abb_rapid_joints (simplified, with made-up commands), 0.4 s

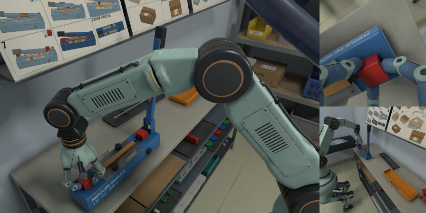R joints -28 25 81 -6 64 1, 477 250 925, 0 -1 -100, 87 49 -1, 31, tips 0 -25 146, 19 11 145, -20 12 146. Torso joints 165. Base. Camera 51 494 1489, 47 -68 -57, -82 -58 1
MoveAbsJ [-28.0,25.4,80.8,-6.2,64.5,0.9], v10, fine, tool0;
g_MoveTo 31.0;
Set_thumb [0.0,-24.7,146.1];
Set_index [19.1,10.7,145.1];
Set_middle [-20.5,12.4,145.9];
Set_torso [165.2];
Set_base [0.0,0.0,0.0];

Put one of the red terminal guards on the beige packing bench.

MoveAbsJ [-28.1,25.2,80.4,-6.2,65.0,0.8], v20, fine, tool0;
g_MoveTo 14.9;
Set_thumb [0.0,-7.7,139.1];
Set_index [2.1,1.7,137.2];
Set_middle [-0.8,-0.5,135.3];
Set_base [0.3,0.0,0.0];
